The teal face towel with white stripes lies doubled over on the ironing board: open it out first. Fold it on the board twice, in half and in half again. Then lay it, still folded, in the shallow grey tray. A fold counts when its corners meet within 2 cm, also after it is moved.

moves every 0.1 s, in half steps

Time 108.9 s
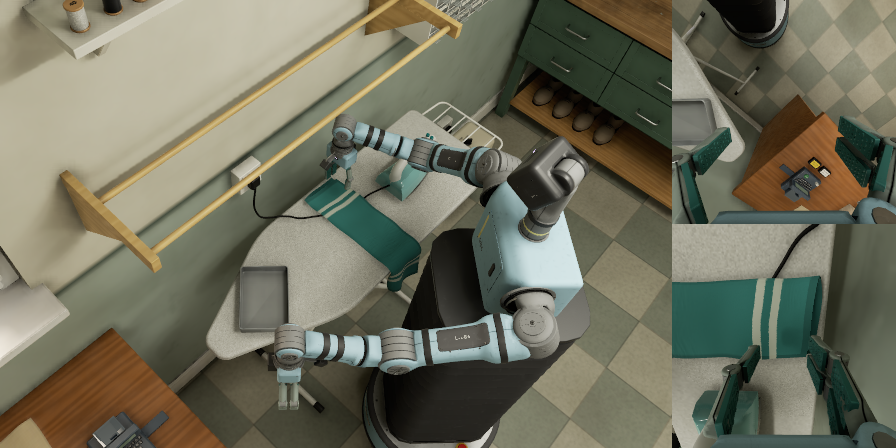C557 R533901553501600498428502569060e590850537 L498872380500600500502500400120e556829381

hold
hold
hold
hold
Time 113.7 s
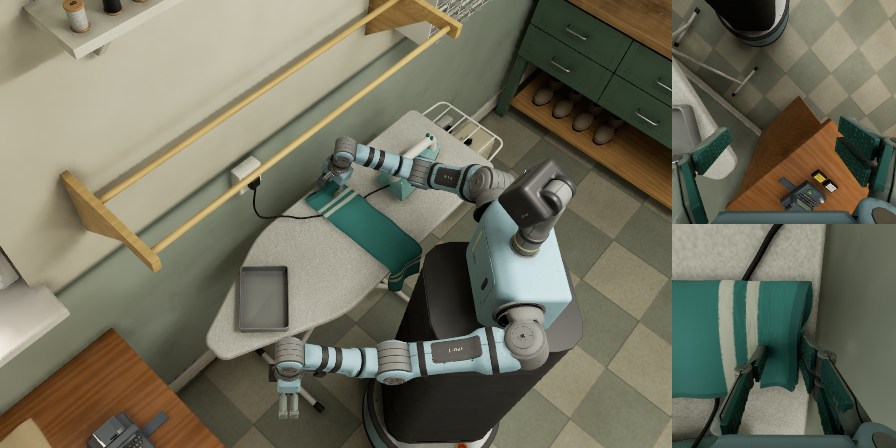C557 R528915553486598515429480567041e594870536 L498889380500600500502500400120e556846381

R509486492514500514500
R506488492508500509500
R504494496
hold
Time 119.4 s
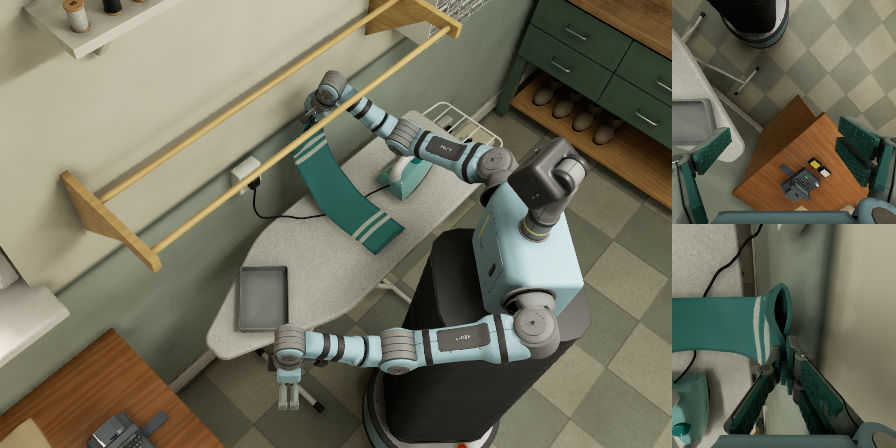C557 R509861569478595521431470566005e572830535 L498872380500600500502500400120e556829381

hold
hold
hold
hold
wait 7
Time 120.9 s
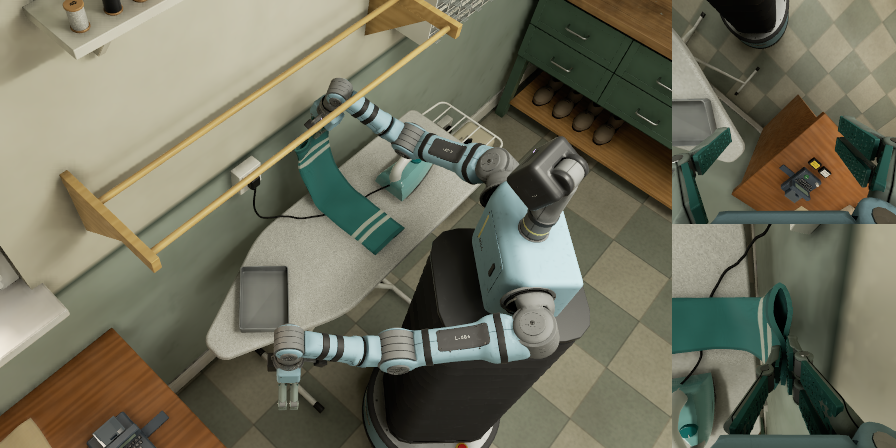C557 R515863564477595522432468565005e578836537 L498872380500600500502500400120e556829381

R564528448503500506500
R562530449504500510500
R561532448503500509500
R559534446499500501500
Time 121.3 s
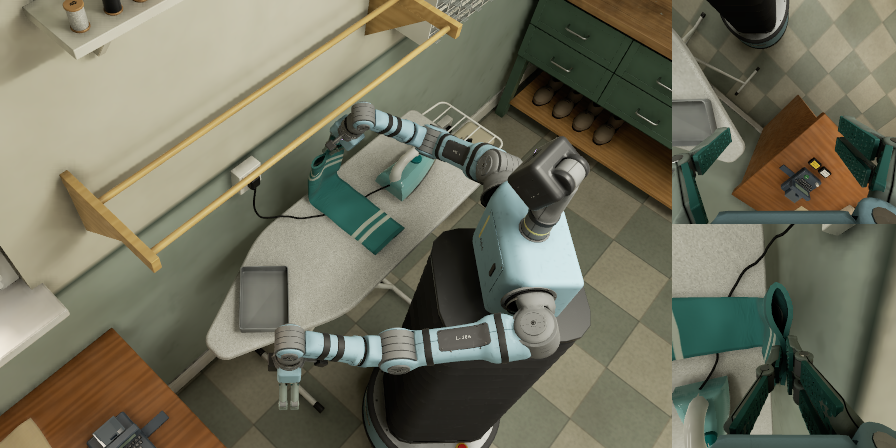C557 R527869554470592527434460564005e595844544 L498872380500600500502500400120e556828381

R558536451490500493500
R553538455485498484500
R551540455482498478500
R551542455485500481500
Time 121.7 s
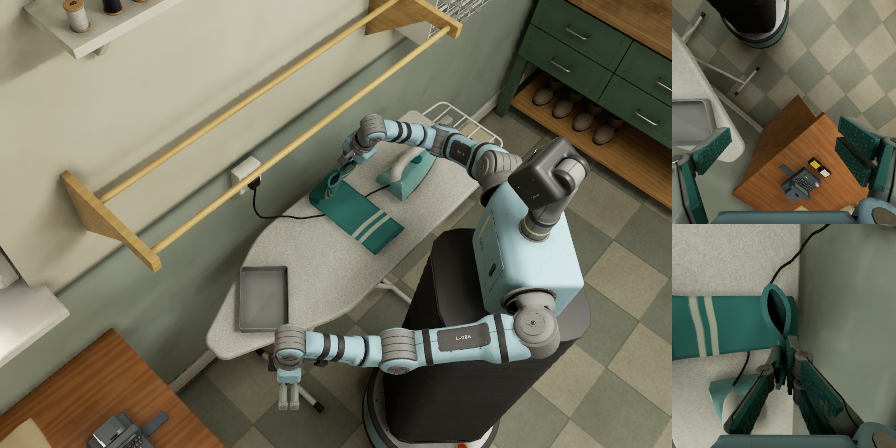C557 R538877544479596518430472566005e603845547 L498872380500600500502500400120e556829381

R553542455488500487500
R553542455490500490500
R553542455489500488500
R552542456486500483500
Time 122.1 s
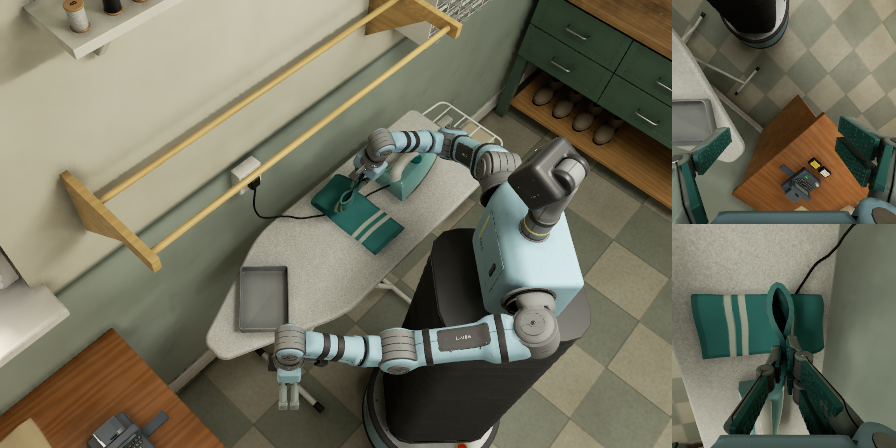C557 R548886535486598512429481568004e610848547 L498872380500600500502500400120e556829381

R551544457482500478500
R551548457485500481500
R551548457488500487500
R549546459492500491500
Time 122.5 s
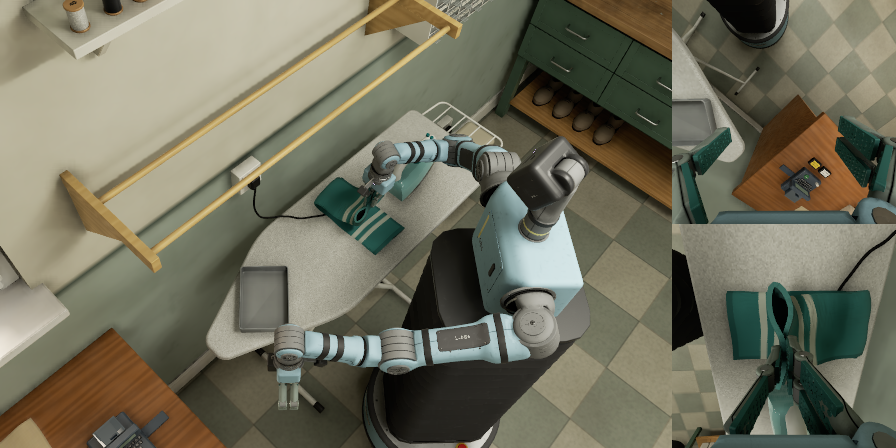C557 R559895526496600504428495569004e615852544 L498872380500600500502500400120e556829381

R546546462492500491500
R543544464
R539542466496500496500
R533538471
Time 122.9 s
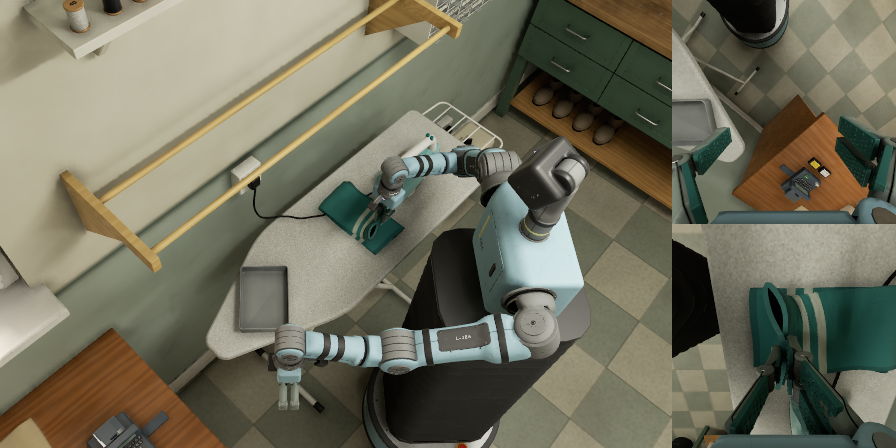C557 R566903520499600501427499569004e622858539 L498872380500600500502500400120e556829381

R527534477
R517520486
hold
hold
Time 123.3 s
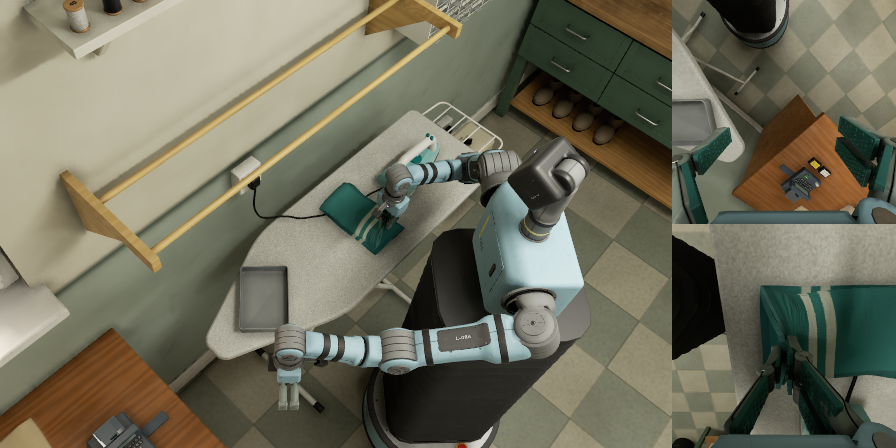C557 R570908517500600501427499569004e626861536 L498872380500600500502500400120e556829381

hold
hold
R507504496
R513508490499502499500
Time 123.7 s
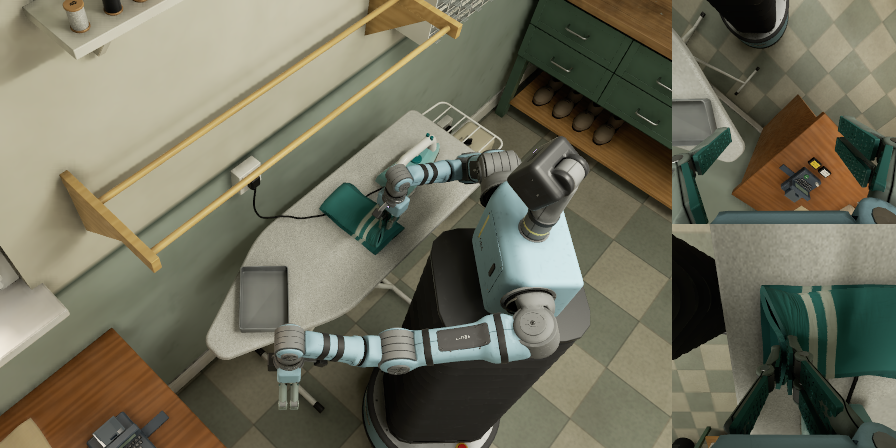C557 R571909517500600500428499569004e627861536 L498872380500600500502500400120e556829381

R517510486
R517510486499500499514
R516506488
R513500488499500499526
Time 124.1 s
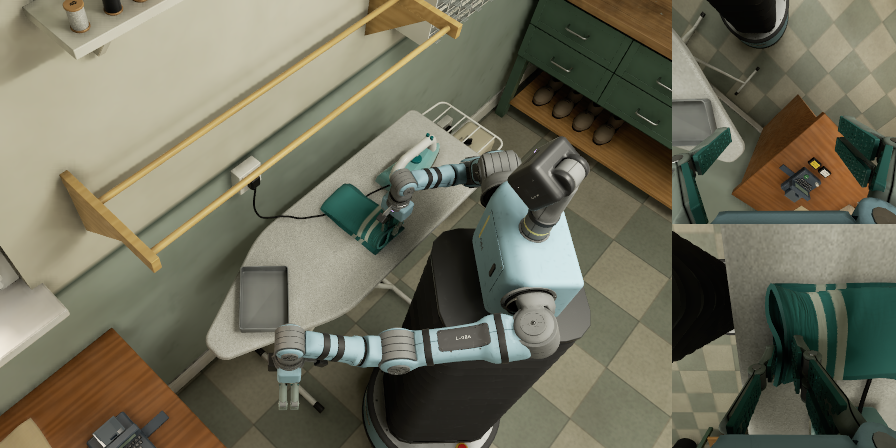C557 R574910514500600500428500569019e630863533 L498872380500600500502500400120e556829381

R513494488
R513490488500500500518
R512482489
R507478493500500500513
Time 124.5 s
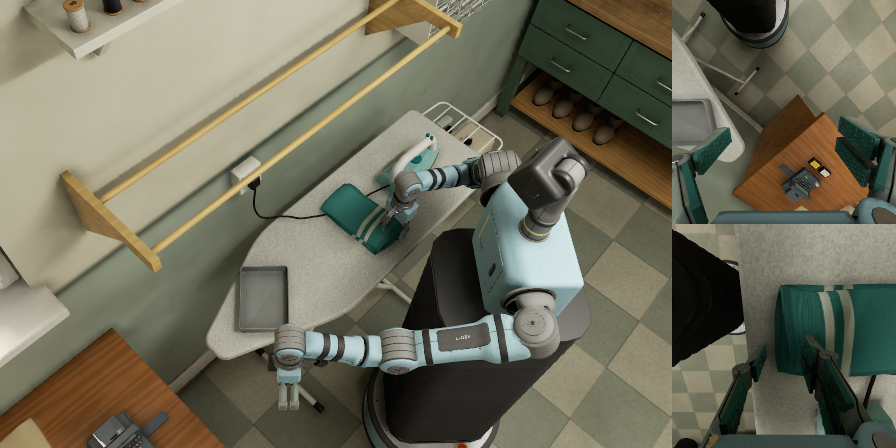C557 R576907511500600500428500569047e631863533 L498872380500600500502500400120e556829381

R496476501503500506500
R481476509505500511518
R473474515
R474476516
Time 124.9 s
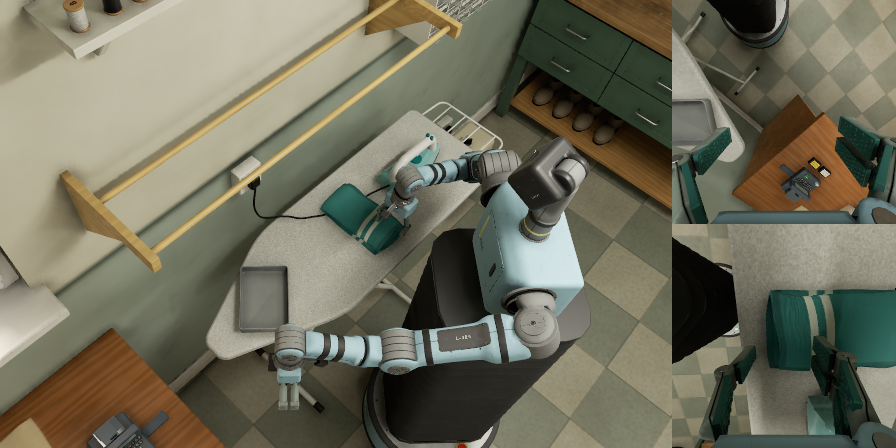C557 R573903513495600503428494569070e629861536 L498872380500600500502500400120e556829381

R483486511
R493494504
R500498500501500501500
hold
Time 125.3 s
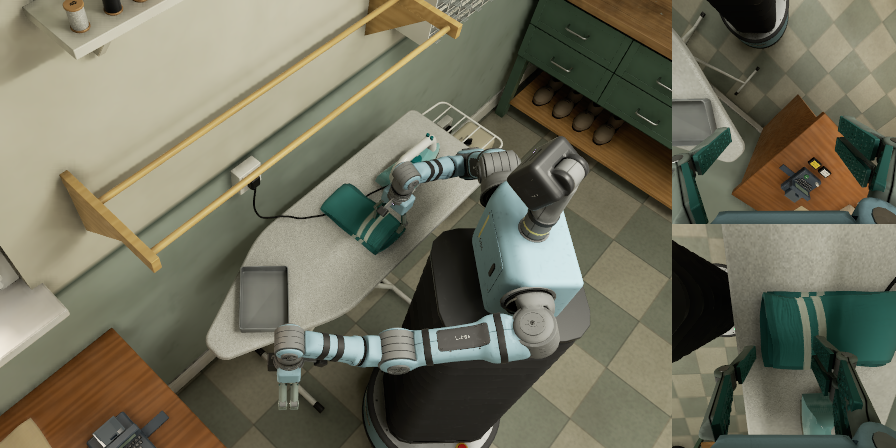C557 R571901514494600503428494569070e627859538 L498872380500600500502500400120e556829381

hold
R511520503503500503500
R520540506508500506500
R527548508511500509500
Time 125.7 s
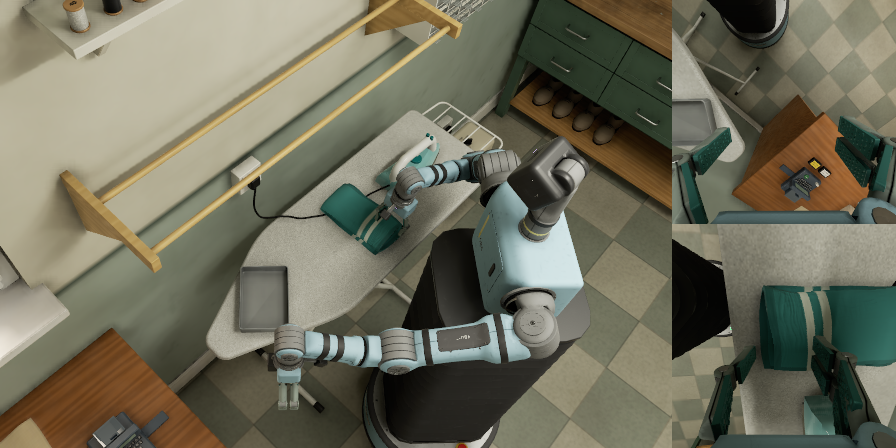C557 R574906515492599506428490569070e631860536 L498872380500600500502500400120e556829381

R528546506511500509500
R520542503
R507540502504500502500
R499532501
